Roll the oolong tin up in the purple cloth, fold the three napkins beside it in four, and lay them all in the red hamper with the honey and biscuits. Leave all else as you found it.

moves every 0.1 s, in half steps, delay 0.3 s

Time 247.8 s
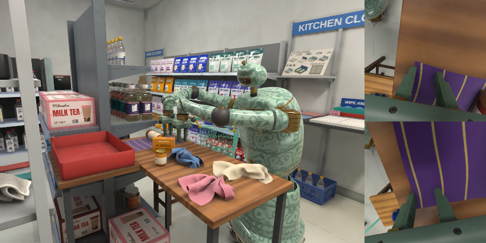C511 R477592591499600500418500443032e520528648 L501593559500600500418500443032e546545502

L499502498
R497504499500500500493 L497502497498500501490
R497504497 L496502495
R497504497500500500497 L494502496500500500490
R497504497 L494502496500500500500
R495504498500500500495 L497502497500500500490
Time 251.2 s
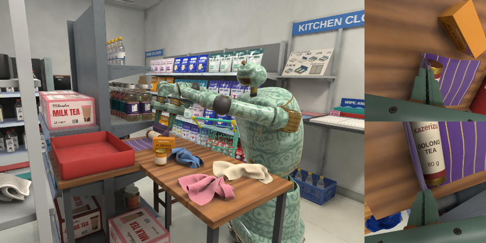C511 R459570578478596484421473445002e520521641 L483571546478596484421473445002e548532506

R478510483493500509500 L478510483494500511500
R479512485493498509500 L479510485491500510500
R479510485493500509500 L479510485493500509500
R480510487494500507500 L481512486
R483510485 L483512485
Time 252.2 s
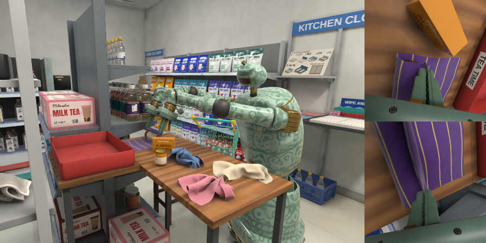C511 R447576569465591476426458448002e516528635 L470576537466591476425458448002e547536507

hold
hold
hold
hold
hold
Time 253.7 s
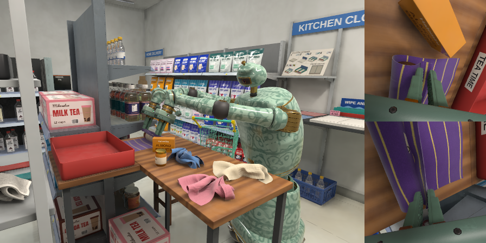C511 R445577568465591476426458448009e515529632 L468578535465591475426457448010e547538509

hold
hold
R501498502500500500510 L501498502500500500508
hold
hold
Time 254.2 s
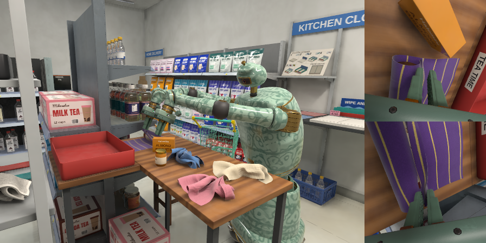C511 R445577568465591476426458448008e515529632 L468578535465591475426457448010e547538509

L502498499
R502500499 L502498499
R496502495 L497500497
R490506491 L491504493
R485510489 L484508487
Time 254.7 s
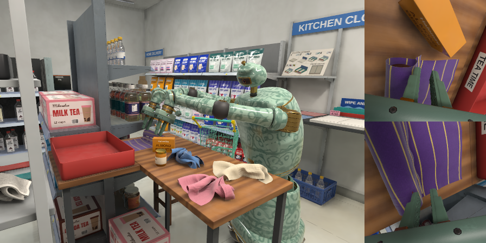C511 R445577568465591476426458448018e515529632 L468578535466591475426458448018e547538509

R481514486 L479508485
R484514487 L480508488
R487512490500500500504 L486504493501500502504
R494496496 L494494496
R501484497501500502504 L499484498500500500504
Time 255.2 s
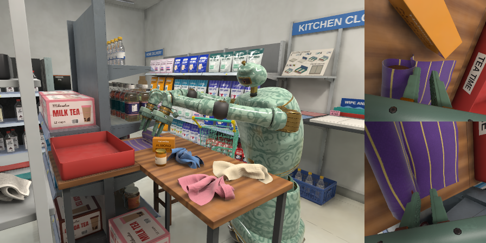C511 R440580565466591476425458448018e514531626 L464580532466591475425458448018e548539515

R503470501 L503472503
R503460503500500500504 L506460504501500502504
R508450503 L508450503e506468498
R510450504 L512450502e506466504
R507464506 L510464504e504478505
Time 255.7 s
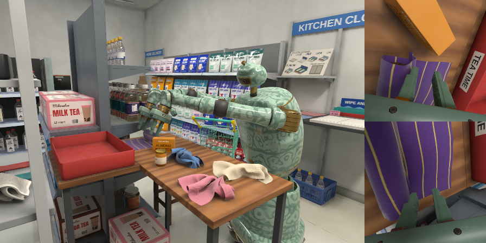C511 R439576565465591476426458448030e514530624 L463576532466591476426458448030e548537519

L505488502e498494501
R500500500 Le498500501
hold
hold
L503498501
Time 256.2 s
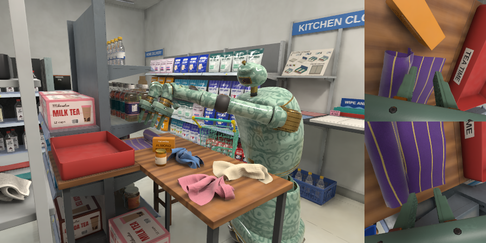C511 R441568565466591476426458448030e515526624 L464568533465591476426458448030e550532519

R502502499
hold
hold
hold
hold
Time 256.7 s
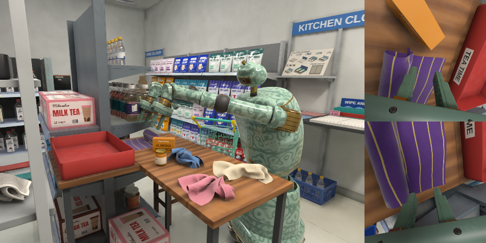C511 R441568565466591476426458448030e515526625 L464568533465591476426457448030e550532519

R511496500497512497504 L508490499501500497500
R519496499493522494508 L516480498502500495500
R521496498492526490500 L522476496502500495500
R521496498492526490504 L525480492503500497500
R521496498492526490500 L527484492505500496500
R521496498494526490503 L530484490504500494500
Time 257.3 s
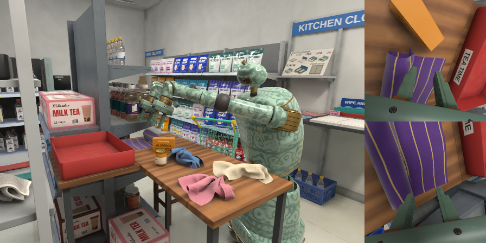C511 R443568565466591477419459457038e515525626 L466566532467591477425460448030e550530517

R519498499494528490500 L532486489504500494500
R518500497493528492503 L533490487504500494500
R518500497493528492500 L535496484503500492500e506484455
R518498497494528491500 L537498485505502491500e507486452
R516498498496530491500 L541498484505502491500
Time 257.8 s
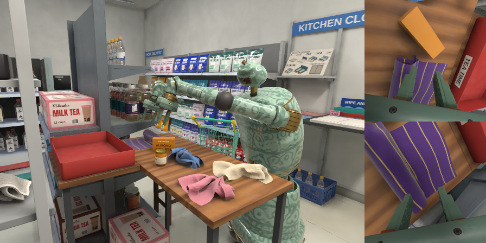C511 R448568565469593479408465482048e516524627 L473562530470593480423464447030e549527503

R516500496496530491505 L544498480505502491500
R516500498496530491500 L547498477504504490500
R516500498496530491500 L549498476506504489500
R516502498496530491500 L550498474507502491500
R518502497496530491505 L553498470505502491500
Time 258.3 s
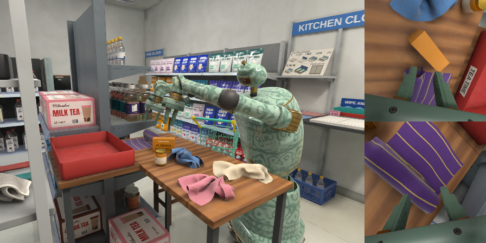C511 R453568564471594483405473513053e516523627 L485561524477596484420472447030e552523486

R516502498497530493500 L556498467504502490500
R516502496497530493500 L558498466506502489500
R516504496494530491500 L561500465506502489500
R516504496494530491505 L562500462505502491500
R516504498496530491500 L566498461505502491500
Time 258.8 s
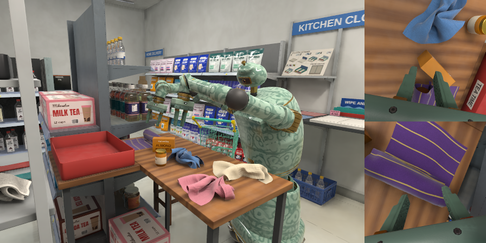C511 R457569563475596487410482540058e517522625 L499561516484598490417481448030e558521471

R516504496496530491500 L567498458504504490500
R514506497496530491500 L570500455504504490500
R514506497496530491505 L572500454504502490500
R515506494497530493500 L575498451506502489500
R515506494495530493500 L577498450506502489500
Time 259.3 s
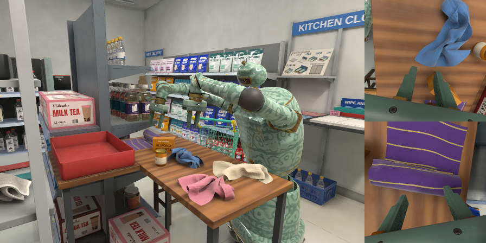C511 R460571562480597490424491565063e516522624 L516561505491599495414489450030e568520455

R513506495494530491500 L579500449504502490500
R511506496496528491500 L575500451505502491500
R507504497498518494500 L550500469504502494500
R504502499499506498503
hold
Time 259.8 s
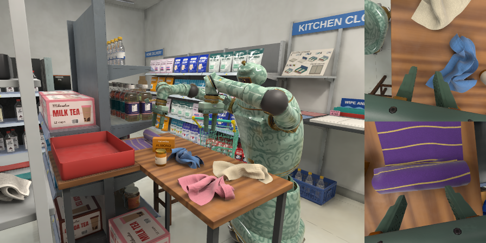C511 R464573560485598491445499583068e516523623 L536561492498600500413498451030e585521440

L500498500
hold
hold
hold
hold
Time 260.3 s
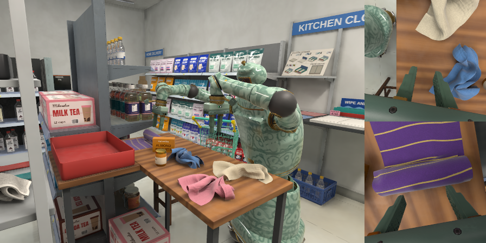C511 R464573560485599491447500585071e516524623 L538561490500600500412500452030e587522438

hold
R501498504
R504498509 B501500502
R507498517500502500500 B503501505
R507498523500504500500 B504501508
R509500529500504500500 B505501510
R511498539500506500500 B506502512
R512498547500506500500 B507502514
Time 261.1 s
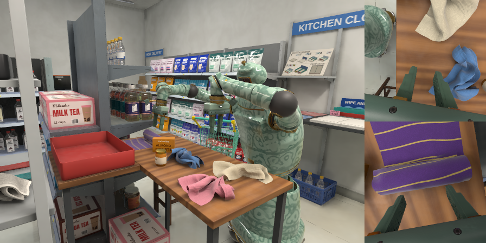C511 R464573560485598491447500585071e514523624 L538560489500600500413500451030e588522437

R515498550500506500500 B509502516
R516498556500506500500 B510503518
R515500561502508499500 B510503520
R519498564502508499500 B511503521
R520498567499510498500e521494565 B511503522
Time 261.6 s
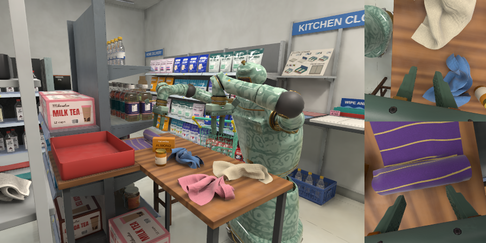C511 R464573560485598490447500585071e511523627 L539560482500600500415500447030e591522433

R519500570499510498500e523500562 B512504523
R522496571500510500500e525506568 B512504524
R522500571502508499500e525506563 B512504524
R521498574502508499500 B512503524
R520498572502510499500 B512503523
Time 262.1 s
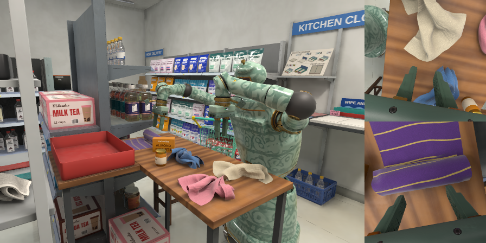C511 R464573560485598490447500585071e505524630 L542560469500600500420500440030e598522424

R519500570500510500500 B512503522
R520498565499508498500 B512504522
R518498562501508497500 B511503521
R517498558502508499500 B510503519
R515498554500506500500 B509503517
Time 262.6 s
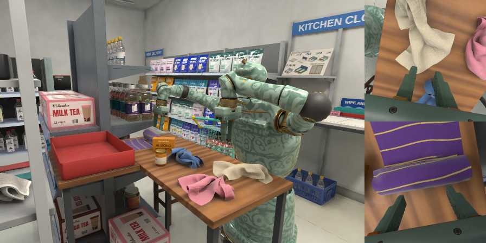C511 R464573560484598490447500585071e502526631 L545561458500600500425500434030e604522419

R514498546500506500500 B508502516
R512500541502506499500 B507502514
R510500535502504499500 B506502511
R507498527502504499500 B505501509
R506498519 B503501507
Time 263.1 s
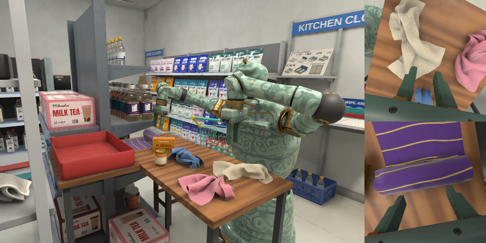C511 R464573560485598490447500585071e499532631 L549561448500600500431500428030e611522412

R503500512 B502501504
hold
hold
R501498502
R503498501
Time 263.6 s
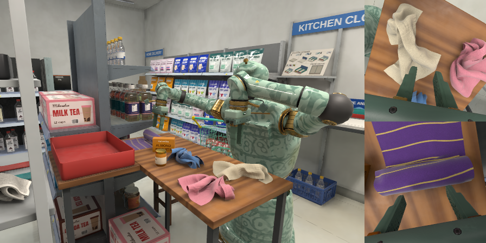C511 R464573559485598491447500585071e499534630 L550561444500600500432500426030e613522411

hold
hold
hold
R501510502
R501520502
R501526502
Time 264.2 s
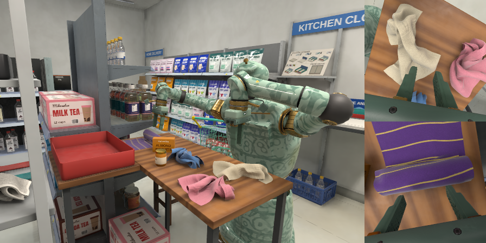C511 R464573559485599491447500585071e499534630 L550561444500600500432500426030e613522411

R500524500
R497520499
R495514498
R491506493
R485496489
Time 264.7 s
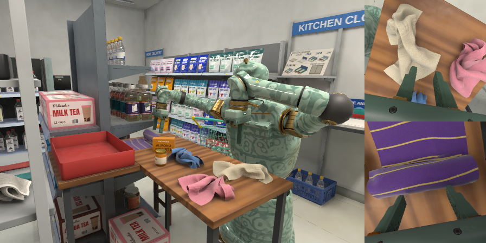C511 R464579559485599491447500585071e499536631 L550561444500600500432500426030e613522411

R480496487
R480498487
R480498487
R477498485498500501497
R477498485498500501496
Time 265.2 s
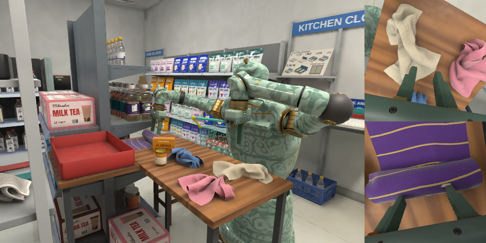C511 R460579557485599491447500585071e496534627 L550561444500600500432500426030e613522411

R480498487
R488498492500500500503
hold
hold
hold
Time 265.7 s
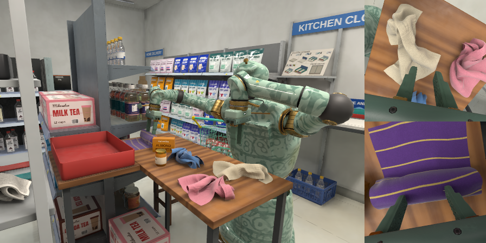C511 R454579553485598491447500585067e494532623 L550561444500600500432500426030e613522411

hold
hold
R491500495
R480500488
R477500485
R477502485
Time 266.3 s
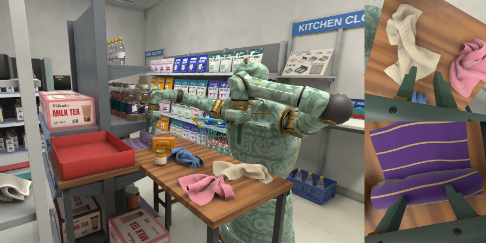C511 R453579553485598491447500585070e494532622 L550560444500600500432500426030e613522411

R480504487
R479506485
R477508485
R480506487
R491496495500502500500
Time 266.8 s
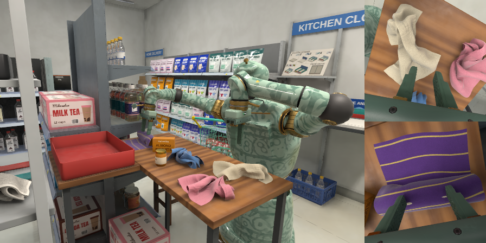C511 R448578549485598491447500585070e491531618 L550560444500600500432500426030e613522411

R506484504
R524482516501502502500
R537490524
R541504527
R537514524
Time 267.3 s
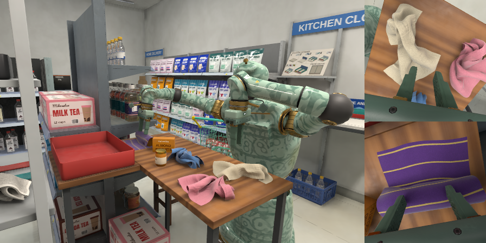C511 R447576549485598491448500585070e491530616 L550561444500600500432500426030e613522411

R523512515
R509504505499500498500
R503500501
hold
hold
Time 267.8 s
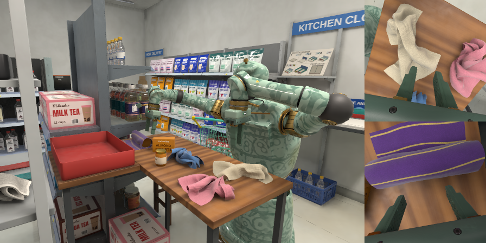C511 R454578553485598491448500585070e494533623 L550560444500600500432500426030e613522411

R485504489500502500500
R472508479
R476510482
R486506491
R486500493
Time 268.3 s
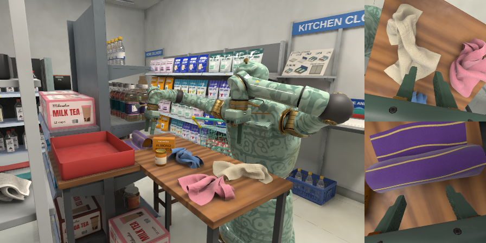C511 R451579551485599491449500586070e492532620 L550561444500600500432500426030e613522411

R482494488
R480494487
R478496487
R478496487
R477496485
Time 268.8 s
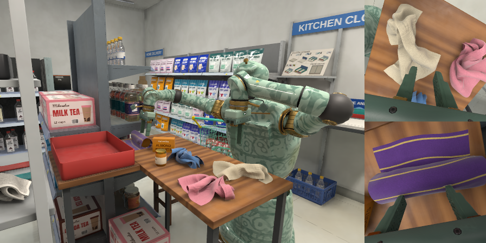C511 R446580548485598491449500586070e490531615 L550561444500600500432500426030e613522411

R477498485
R478498487
R478498487
R477498485
R477498485
